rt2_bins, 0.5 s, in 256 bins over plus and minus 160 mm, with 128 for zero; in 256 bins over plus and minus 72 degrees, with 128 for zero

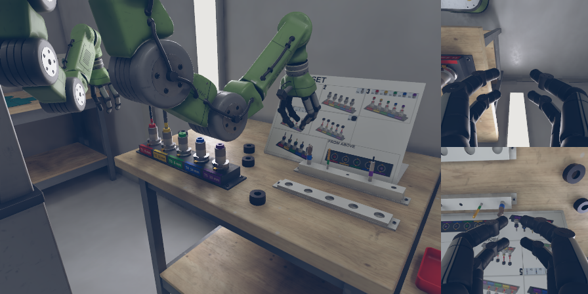R 589 -221 165, 25 1 -97, 0 100 1, 16, tips 18 -16 146, 18 16 146, -18 16 146, -18 -16 146. L 360 456 160, 14 0 -99, 0 100 0, 42, tips 18 29 146, 18 -29 146, -18 -29 147, -18 29 147. Base. Camera -162 -595 425, 68 63 -38, 66 -75 -4

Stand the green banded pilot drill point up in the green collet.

0 152 65 104 128 128 128 223 128 128 128 128 128 128 128 128 128 128 128 128 128 128 128 128 128 128 169 128 128 128 128 128 128 128 128 128 128 128 128 128 128 128
